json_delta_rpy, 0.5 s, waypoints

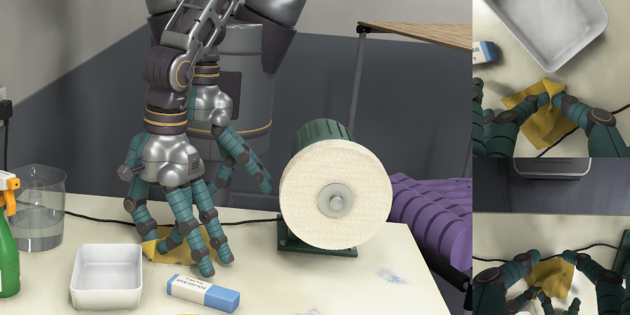R 597 -2 883, 6 0 -100, -2 100 0, 45, tips 0 -38 232, 37 164 206, 0 35 234, -37 164 207. L 781 -47 830, 0 -1 -100, -49 -87 1, 0, tips 0 16 232, 37 -144 223, 0 -11 235, -37 -139 226. Camera 1904 126 1406, -95 -3 -33, -5 100 8

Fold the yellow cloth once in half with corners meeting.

{"right": {"position": {"x": -0.2, "y": 0.0, "z": 0.4}, "rotation": {"roll": 0.0, "pitch": -0.2, "yaw": 0.1}, "thumb": {"thumb_x": 0.0, "thumb_y": -0.3, "thumb_z": -0.2}, "index": {"index_x": 0.0, "index_y": 0.1, "index_z": -0.1}, "middle": {"middle_x": 0.0, "middle_y": -0.2, "middle_z": 0.3}, "ring": {"ring_x": 0.0, "ring_y": 0.1, "ring_z": -0.1}}, "left": {"position": {"x": -2.0, "y": 1.3, "z": 31.5}, "rotation": {"roll": -5.9, "pitch": -11.1, "yaw": 0.7}, "thumb": {"thumb_x": 0.0, "thumb_y": -21.8, "thumb_z": -9.9}, "index": {"index_x": 0.0, "index_y": 10.0, "index_z": 5.6}, "middle": {"middle_x": 0.0, "middle_y": 34.0, "middle_z": -18.0}, "ring": {"ring_x": 0.0, "ring_y": -2.6, "ring_z": -2.1}}}
